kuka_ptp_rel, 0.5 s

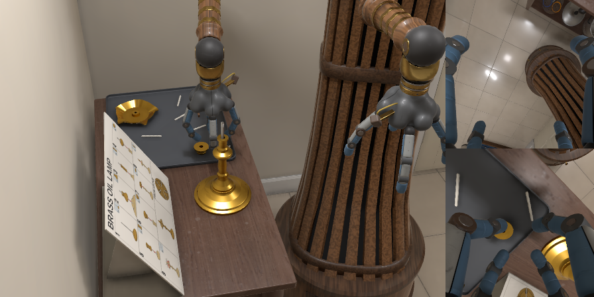R joints -53 -54 43 110 36 -69 -4, 269 -498 85, 0 0 -100, 97 24 0, 62, tips 0 -41 179, 40 0 178, 0 41 179, -41 0 179. L joints -89 46 91 107 -47 -101 76, 533 -14 289, 0 0 -100, 0 -100 0, 195, tips 0 110 179, 110 0 179, 0 -110 179, -110 0 179. Torso joints 698. Base. Camera 1589 -261 1134, -76 -12 -63, -15 99 0

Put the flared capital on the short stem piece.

R: PTP_REL {A1 0.90, A2 1.00, A3 1.30, A4 -6.17, A5 1.62, A6 3.43, A7 -5.50}
R: GRIP(61.8)
L: PTP_REL {A1 0.04, A2 -0.01, A3 0.00, A4 -0.09, A5 0.01, A6 0.05, A7 0.03}
